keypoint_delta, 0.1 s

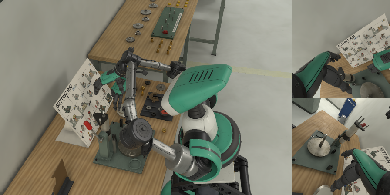R -114 1148 1227, 0 100 -1, -46 -1 -89, 96, tips 15 -12 123, 23 106 124, 6 106 125, -11 40 71, -21 38 70. L -157 950 1093, 0 100 0, 99 0 -13, 96, tips 15 12 123, 21 -106 124, 4 -106 125, -13 -107 122, -28 -104 102. Base. Camera 1321, 1 67 74, 100 -1 0

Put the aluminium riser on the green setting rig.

Rt500500500i499500500m499500500r500500496l500501491 L500500500
